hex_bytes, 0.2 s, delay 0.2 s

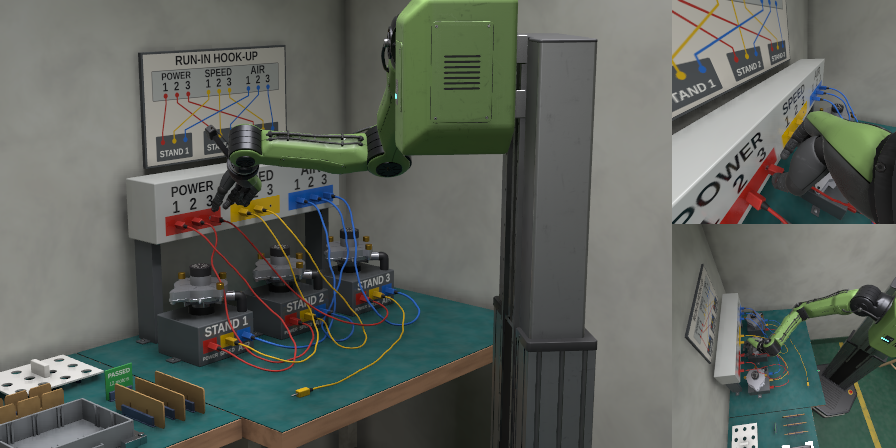R -248 439 2239, -56 78 28, 50 5 87, 12, tips 15 28 124, 15 67 126, 7 43 72, -10 41 64. Base. Camera 733, 0 21 98, 100 1 0

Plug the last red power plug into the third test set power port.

81D75A7B089F7C5564DF7800800800800800800800800800800800800800800800
